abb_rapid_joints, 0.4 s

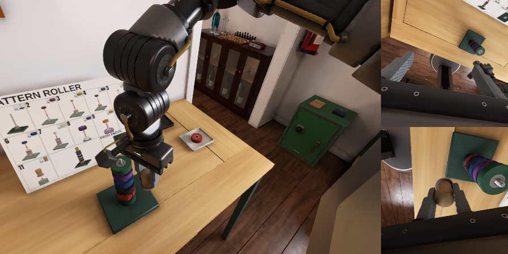R joints 105 7 -123 113 -56 2 -88, 433 -83 193, -1 0 -100, 98 19 -1, 30. L joints 136 8 -128 76 -74 51 150, 570 158 513, 0 0 -100, 0 -100 0, 110. Torso joints 843. Camera 205 89 582, 45 -64 -62, -76 -64 11
T_ROB_R: MoveAbsJ [104.8,6.7,-123.0,113.5,-55.8,2.4,-87.9], vmax, fine, tool0;
T_ROB_R: g_MoveTo 30.2;
T_ROB_L: MoveAbsJ [136.0,7.6,-128.4,76.1,-73.8,51.1,150.0], vmax, fine, tool0;
T_ROB_L: g_MoveTo 110.0;
Set_torso [842.9];

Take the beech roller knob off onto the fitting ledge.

T_ROB_R: MoveAbsJ [91.6,5.5,-127.7,113.5,-54.2,-12.2,-66.9], vmax, fine, tool0;
T_ROB_R: g_MoveTo 0.4;
T_ROB_L: MoveAbsJ [136.0,7.7,-128.3,76.3,-73.8,51.0,150.1], vmax, fine, tool0;
